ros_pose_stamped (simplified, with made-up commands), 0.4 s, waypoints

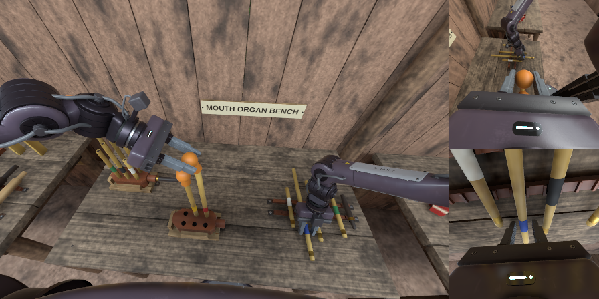R 358 -286 24, -37 0 -93, -1 -100 0, 34. L 373 100 403, -3 -83 -56, -100 4 -1, 36. Base. Camera 133 7 732, 65 5 -76, 8 -100 0
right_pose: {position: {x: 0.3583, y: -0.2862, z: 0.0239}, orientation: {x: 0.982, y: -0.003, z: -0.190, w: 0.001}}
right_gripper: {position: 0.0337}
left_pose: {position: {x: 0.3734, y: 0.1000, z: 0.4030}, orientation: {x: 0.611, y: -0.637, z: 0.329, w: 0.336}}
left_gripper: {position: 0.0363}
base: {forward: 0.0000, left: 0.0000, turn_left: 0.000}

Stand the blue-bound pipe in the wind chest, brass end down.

right_pose: {position: {x: 0.3582, y: -0.2863, z: 0.0240}, orientation: {x: 0.982, y: -0.003, z: -0.190, w: 0.001}}
right_gripper: {position: 0.0000}
left_pose: {position: {x: 0.3728, y: 0.0919, z: 0.4000}, orientation: {x: 0.629, y: -0.656, z: 0.291, w: 0.298}}
left_gripper: {position: 0.0000}
